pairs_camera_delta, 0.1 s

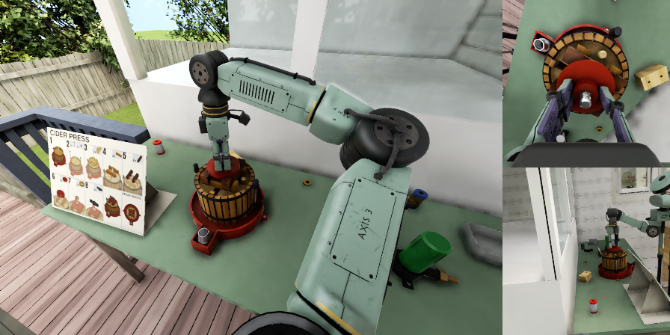R -87 -26 559, 0 77 64, -15 -63 76, 46. Base. Head 22 40. Camera 1349, 0 -77 -64

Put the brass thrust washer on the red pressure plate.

position x=+0 y=+0 z=+0 grip=+8 | base forward=+0 left=+0 turn_left=+0.0 | head pan=-0.1 tilt=+0.0
